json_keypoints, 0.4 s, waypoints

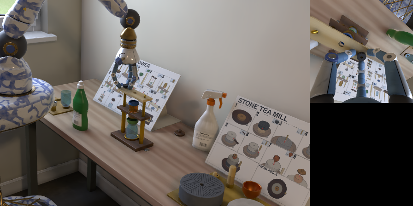R 409 -233 919, -1 0 -100, -2 100 0, 32, tips 0 -24 147, 21 12 147, -21 12 147. Base. Camera -519 -1365 1441, 64 67 -37, 74 -67 8
{"arm": {"points": [409.5, -232.1, 1038.9, 409.3, -258.7, 919.0, 408.5, -206.6, 918.8], "thumb": [0.0, -24.0, 146.9], "index": [21.0, 12.3, 147.1], "middle": [-20.5, 12.2, 146.6]}, "base": [0.0, 0.0, 0.000]}

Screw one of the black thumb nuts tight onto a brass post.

{"arm": {"points": [408.5, -231.5, 1039.6, 420.7, -255.3, 919.7, 395.5, -209.3, 919.5], "thumb": [0.0, -24.5, 147.0], "index": [21.6, 12.1, 147.0], "middle": [-20.6, 12.2, 146.6]}, "base": [-0.1, -0.2, 0.000]}
